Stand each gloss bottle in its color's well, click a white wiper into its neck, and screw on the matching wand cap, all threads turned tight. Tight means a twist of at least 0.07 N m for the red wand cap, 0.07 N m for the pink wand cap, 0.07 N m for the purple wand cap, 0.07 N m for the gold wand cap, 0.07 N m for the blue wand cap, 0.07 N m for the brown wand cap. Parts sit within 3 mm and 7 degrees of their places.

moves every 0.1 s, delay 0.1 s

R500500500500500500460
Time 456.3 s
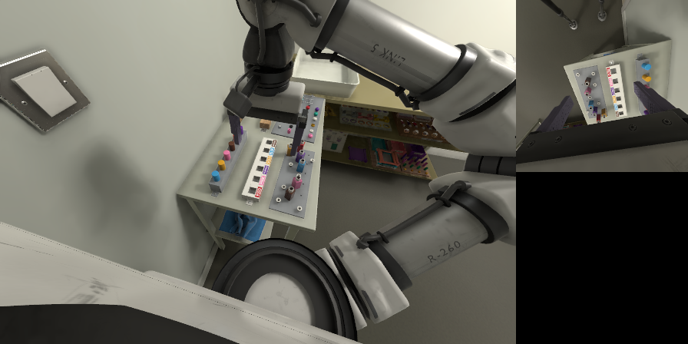C551 R503561324501600500404501529110e578533285

R502503501500499500460
R506509504500497500460
R512518508500493500460
R518527512500489500460e511517491
R523534515500487500460e512508478
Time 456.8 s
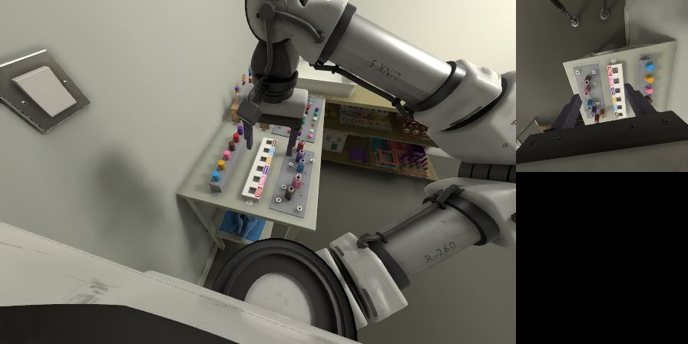C551 R506566326501600500403501522071e580537286

R526538516500486500464e512510477
R527540517500486500500e511512480
R528541518500486500500e510515483
R528540518501485500500e510522488
R528540518501485500500e510530494
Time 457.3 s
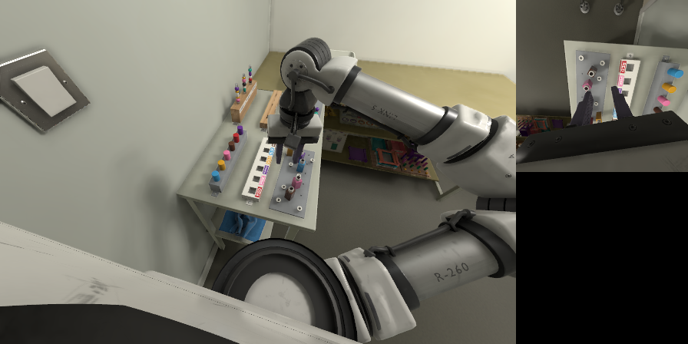C551 R520586334500600499400500497034e585543276

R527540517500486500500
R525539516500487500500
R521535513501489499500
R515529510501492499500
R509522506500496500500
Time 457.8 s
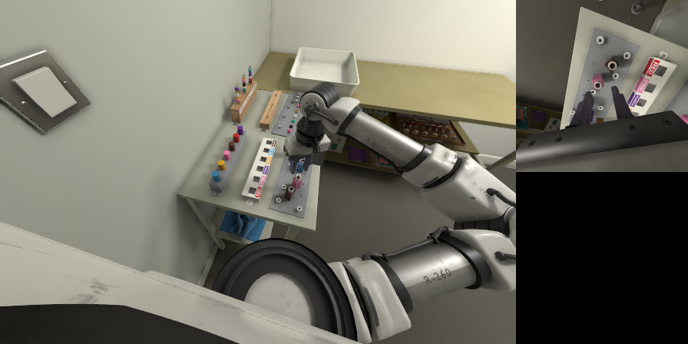C551 R533606341501600500403500474034e590559273

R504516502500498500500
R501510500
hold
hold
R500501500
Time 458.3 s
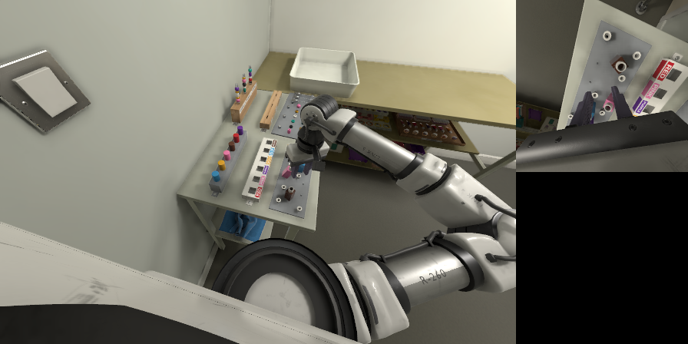C551 R534612342501600500404500471034e590563272

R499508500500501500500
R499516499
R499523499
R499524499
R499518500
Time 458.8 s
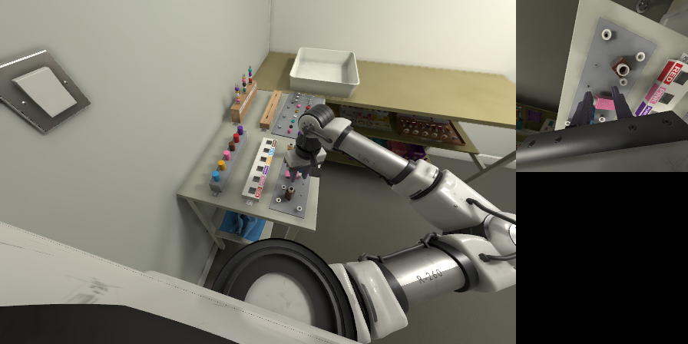C551 R534619342501600500404500472034e590566272

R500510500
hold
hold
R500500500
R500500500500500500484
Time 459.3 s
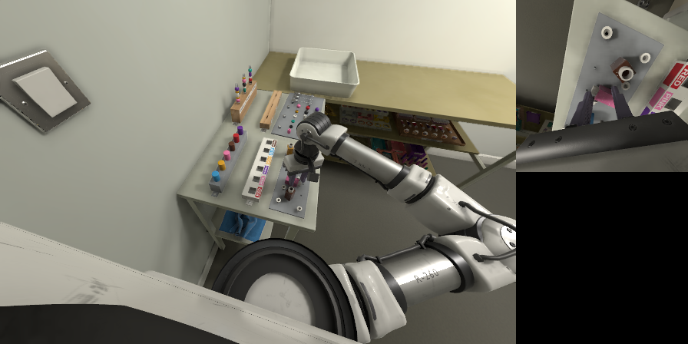C551 R534623342500600500404500472034e590569272

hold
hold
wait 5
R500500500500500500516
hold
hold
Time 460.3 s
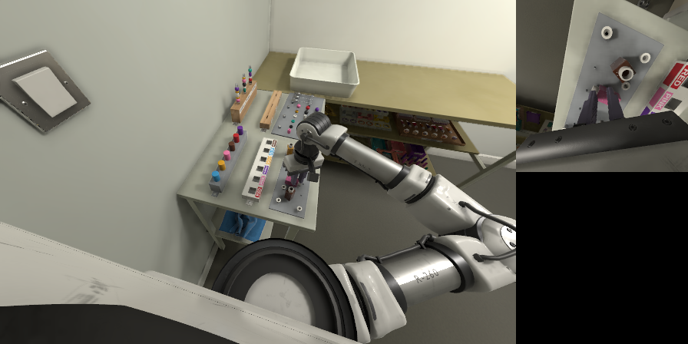C551 R534623342500600500404500472018e590569272

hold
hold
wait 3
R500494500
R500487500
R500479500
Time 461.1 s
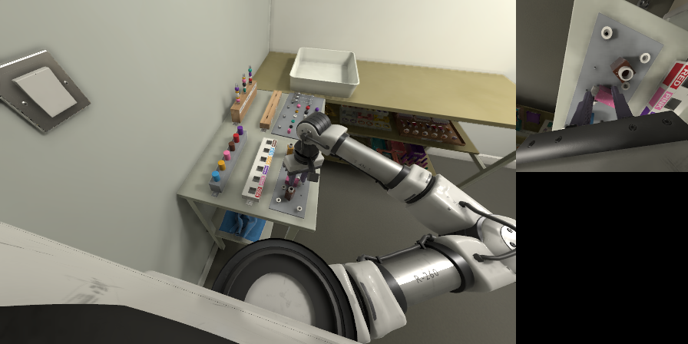C551 R534622342500600500404500472034e590568272

R500476500
R500483500
R500493500
hold
hold
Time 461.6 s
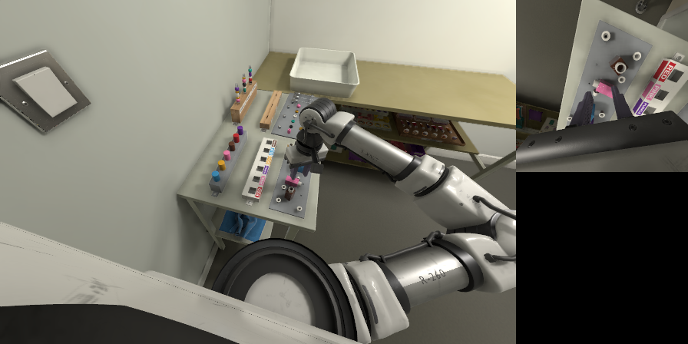C551 R534614342501600500404501472034e590564272

R500501499499505499500
R501501499496511499500
R501501498492519499500
R501502497489526499500
R500503497487531499500
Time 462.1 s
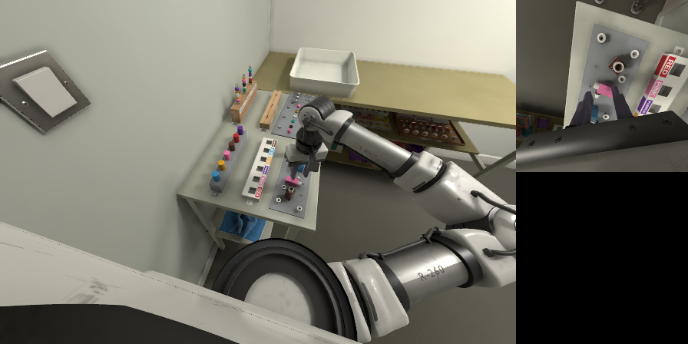C551 R534614341501600494401500487034e590562275

R499503497486533501500
R499503497486534503500
R499504498486534505500
R498505498487533506500
R498505499488533507500
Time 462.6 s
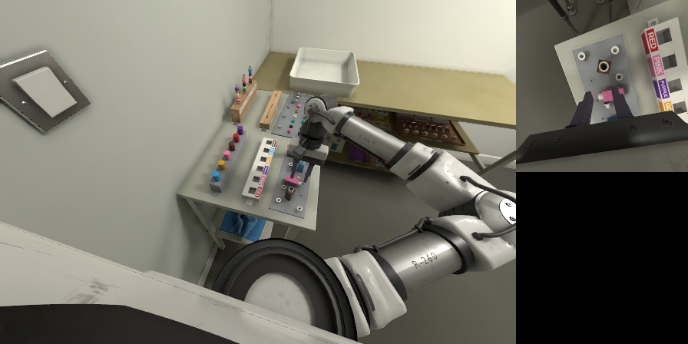C551 R534616340487595473410501544034e588561279

R498505500490533509500
R497504501491534511500
R497504502492534512500
R497504503493533512500
R497503504495533513500e505516468
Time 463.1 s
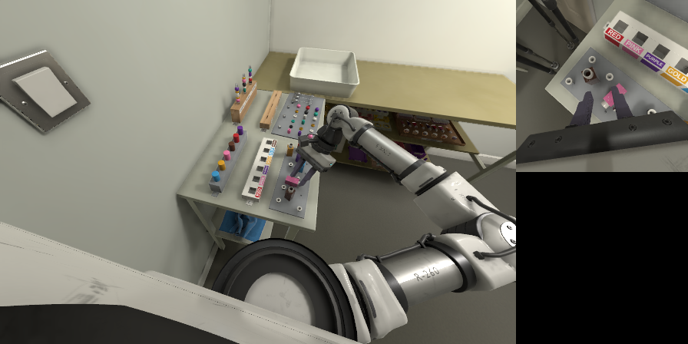C551 R532618340454585474451500587034e591568271

R497502505496534513500
R498501505498534514500
R499500506500533514500
R499500506502532514500
R500500506503530513500
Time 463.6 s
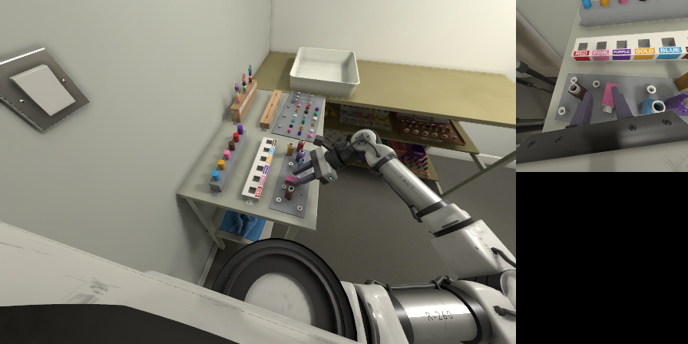C551 R531618343429570506509500600034e592578251

R501500505503522509500
R501501503502514506500
R500501502501507503500
hold
hold
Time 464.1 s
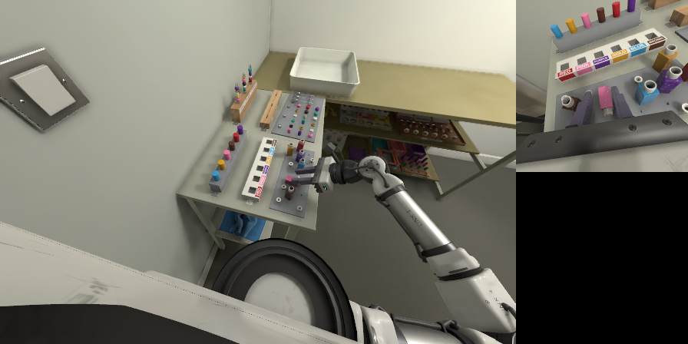C551 R531619345426558535543500590034e589586235

hold
R501504500
R501508501500499499500
R501512501
R500513501
R500510500
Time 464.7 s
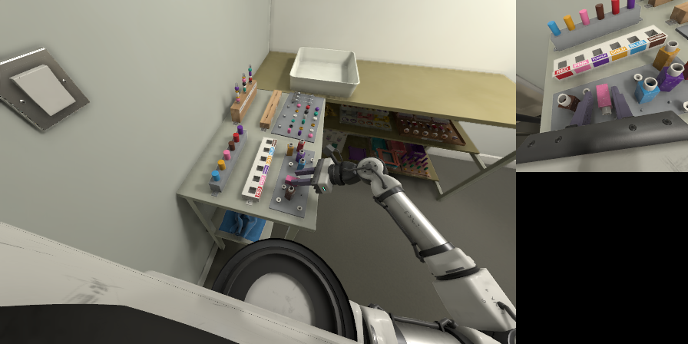C551 R531621345426558534542500591034e589587236

R500506500
R501503500
hold
hold
R500500500500500500483
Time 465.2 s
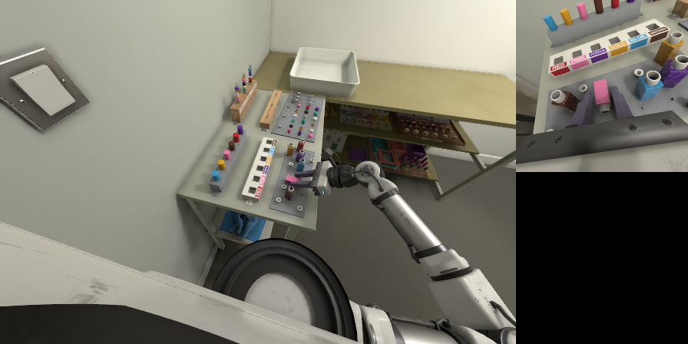C551 R531624345426558534542500591034e588588236

hold
hold
hold
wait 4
R500497500
R499493500499501499500
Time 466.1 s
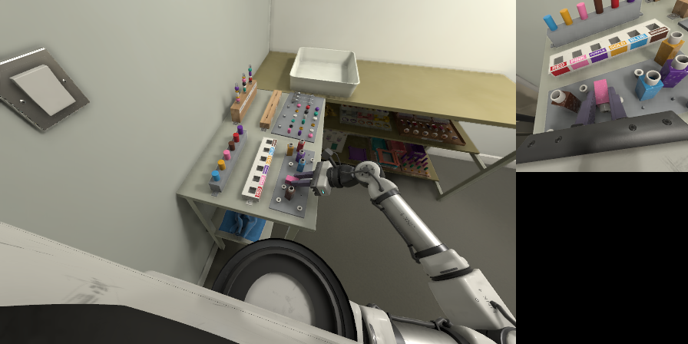C551 R531624345426558534542500591023e588588236

R499489501497505495500
R497487502495511489500
R492489504491517484500
R487493505487521481500
R483495506484523480500
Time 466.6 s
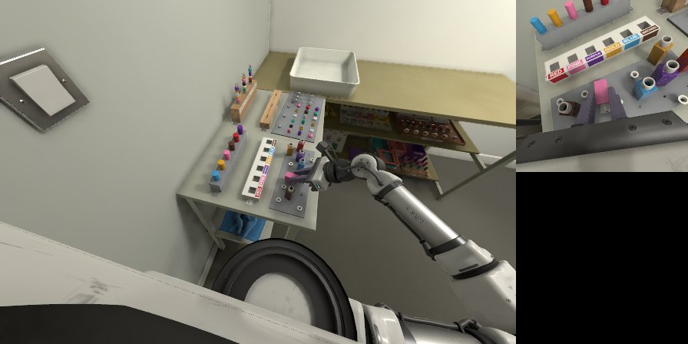C551 R530620346440570539555500584023e590572237

R481496505482524481500
R479496504480525481500e471419567
R477496503476527482500e474457575
R475494503473530483500e479492582
R473493502470531486500e481517584
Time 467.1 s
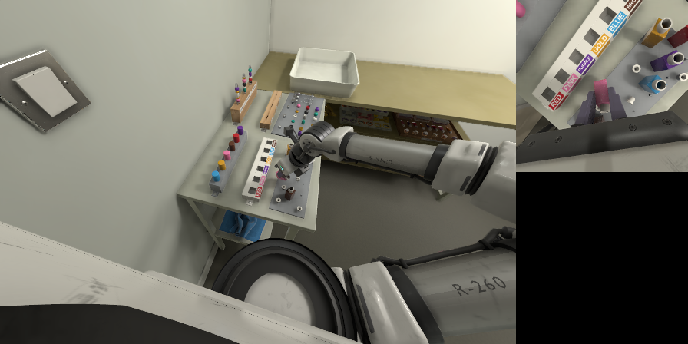C551 R521618349484595525585501553023e582530267

R472492501468531489500e481534581
R472492499467530493500e480546573
R472493498467529495500e477537559
R474496497468528499500e476524544
R477498498471526501500e479511530
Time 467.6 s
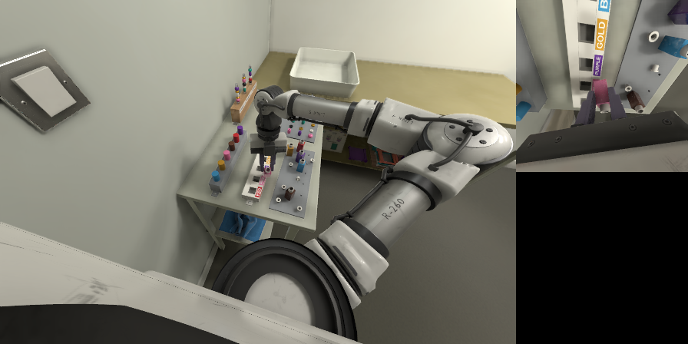C552 R507614350500596472600500501023e572545305

R485503499478520503500e487509518
R492507499487512503500e495511509
R497508499494506502500
R499506500
hold
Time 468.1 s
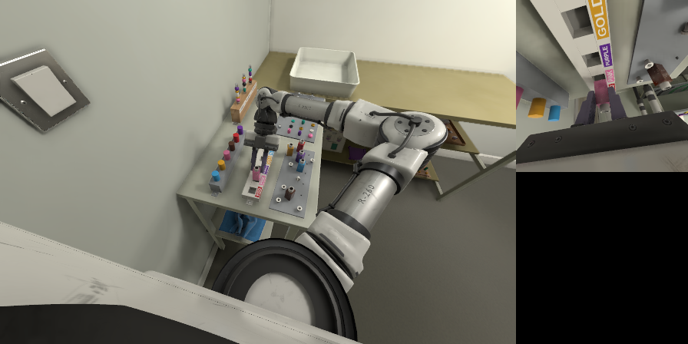C551 R499616349483581444596499471023e567550315

R500501500
hold
hold
R499502500
R499504501
R499506501
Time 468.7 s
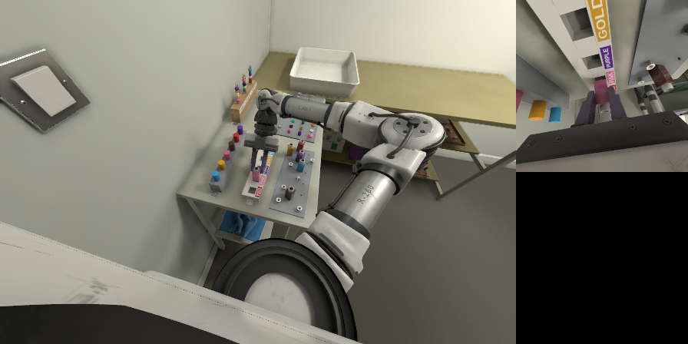C551 R499617349483581444595499470023e567551315

R500507501
R500510500
R500513499
R500511499
R500508500
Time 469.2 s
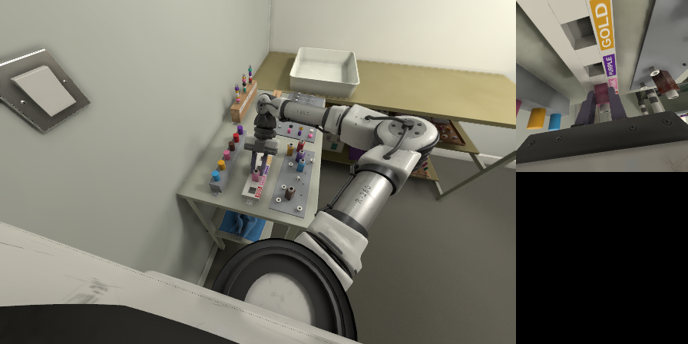C551 R499621349483582445596499470023e566553316

hold
hold
R500501499
hold
R500501499500500500510
R500501499500500500509
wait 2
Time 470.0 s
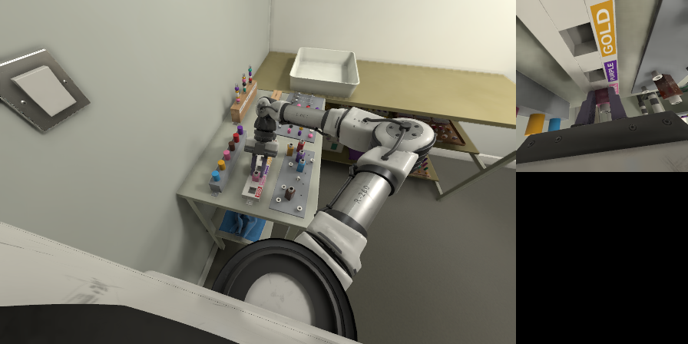C551 R499623350483582445596499470023e567554316

hold
hold
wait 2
R500493501
R500485500
R502474499502502499500
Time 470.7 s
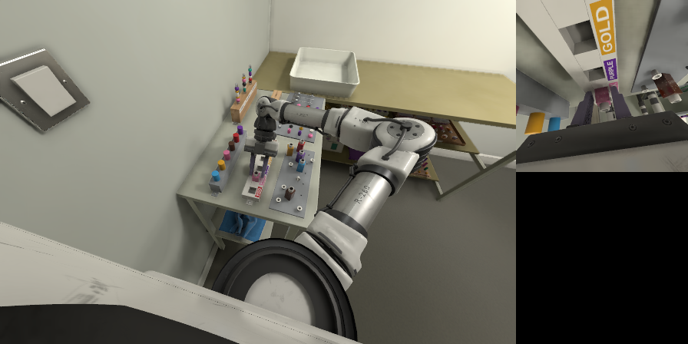C551 R499622349483581444596500470032e567554316

R505467496505504498500
R516468490511510496500
R527476482517515493500e531473446
R536488477521519490500e540491434
R540497475522520488500e537499430
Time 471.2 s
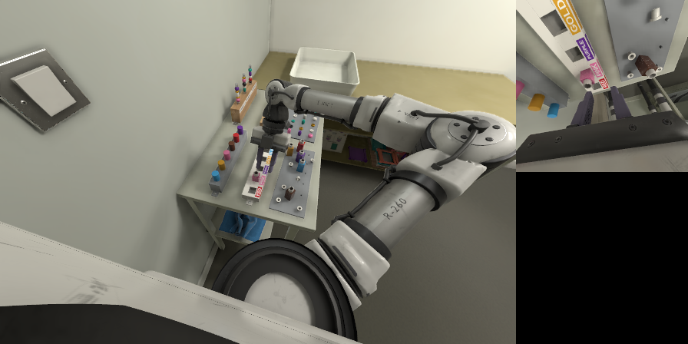C551 R507608344483592464589499455032e574542302

R540502476521520487500e529502433
R538504477518519487500e520501439
R531507481513514489500e512500453
R523510485508509492500
R512511492504504496500
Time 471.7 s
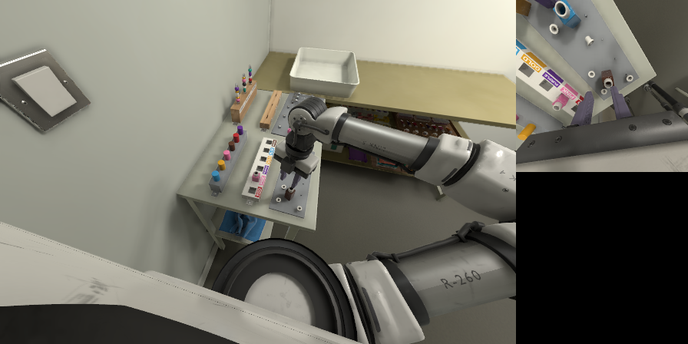C551 R525610332498600497571500430032e586542269

R504510497
R500507500
hold
hold
hold
R500507500500501500500
